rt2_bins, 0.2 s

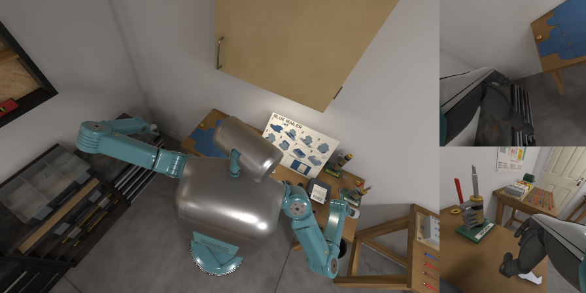R 270 -636 70, 45 -9 -89, -18 -98 0, 27, tips 16 18 107, 16 76 107, 7 43 74. L 285 526 192, -17 -4 -99, -95 -26 17, 96, tips 15 12 123, 21 -106 124, 4 -106 125. Base. Camera -275 -22 1149, 55 14 -82, 30 -95 4

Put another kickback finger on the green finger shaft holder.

0 108 149 114 129 127 98 184 128 128 128 128 128 128 128 128 128 128 128 128 128 128 128 0 128 128 128 128 128 128 128 128 128 128 128 128
